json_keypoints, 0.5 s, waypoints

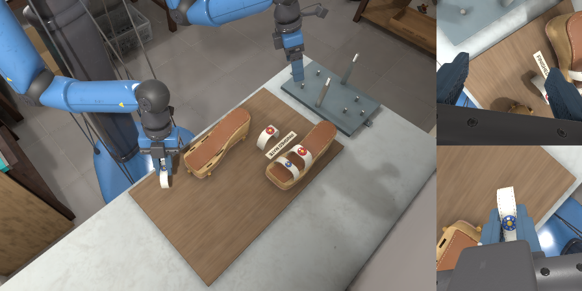R 399 -164 90, 19 -26 -95, -80 -61 1, 19. L 531 279 191, 34 5 -94, 60 -78 18, 94. Camera 725 -377 809, -30 43 -85, 81 58 1
{"right": {"points": [375.8, -132.7, 203.8, 414.2, -152.4, 90.2, 383.1, -176.2, 90.5]}, "left": {"points": [490.8, 273.6, 303.7, 565.7, 234.8, 201.0, 497.2, 323.6, 180.8]}}

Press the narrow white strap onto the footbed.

{"right": {"points": [392.9, -71.9, 216.0, 432.8, -76.1, 102.5, 426.1, -94.9, 102.6]}, "left": {"points": [491.0, 273.6, 303.6, 565.9, 234.8, 200.9, 497.4, 323.7, 180.7]}}
